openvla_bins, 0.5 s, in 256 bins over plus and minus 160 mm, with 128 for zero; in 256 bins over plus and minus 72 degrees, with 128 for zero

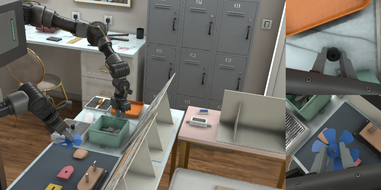R -305 168 1376, 37 64 68, 63 36 -68, 27. L -120 130 1771, -5 90 44, 70 35 -63, 28. Camera 917, 5 -90 -44

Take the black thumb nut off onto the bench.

128 128 128 128 128 128 0 128 129 128 128 128 128 104
